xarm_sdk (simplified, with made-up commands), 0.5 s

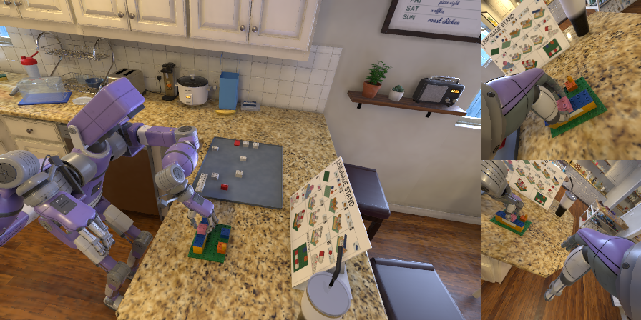R 382 -334 245, 0 0 -100, 100 0 0, 96, tips 15 -12 123, 21 106 124, 4 106 125, -13 107 122. L 577 -90 74, 2 -2 -100, -99 -15 -1, 32, tips 15 -24 124, 24 -70 126, 6 -70 125, -10 -43 56. Base. Camera 811 -610 782, -18 79 -58, 96 27 8
right.set_servo_cartesian([381.9, -334.4, 245.3, 179.9, 0.0, 90.0])
right.set_gripper_position(850)
right.move_thumb(14.9, -12.1, 123.1)
right.move_index(21.1, 105.7, 124.2)
right.move_middle(4.0, 106.3, 125.3)
right.move_ring(-12.5, 106.7, 121.6)
left.set_servo_cartesian([576.8, -90.0, 74.0, -179.3, -1.4, -81.3])
left.set_gripper_position(280)
left.move_thumb(14.7, -23.6, 124.1)
left.move_index(23.9, -70.0, 125.8)
left.move_middle(6.5, -70.3, 125.1)
left.move_ring(-10.0, -42.9, 55.7)
base.move(0.0, 0.0, 0.0)

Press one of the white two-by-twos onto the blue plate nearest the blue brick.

right.set_servo_cartesian([382.0, -334.6, 245.3, 180.0, 0.0, 90.0])
left.set_servo_cartesian([569.3, -63.7, 110.0, -179.3, -1.4, -81.3])
left.set_gripper_position(363)
left.move_thumb(14.7, -18.6, 124.1)
left.move_index(23.9, -75.0, 125.8)
left.move_middle(6.5, -74.8, 125.1)
left.move_ring(-9.9, -40.5, 65.0)
base.move(0.2, -0.1, 0.0)
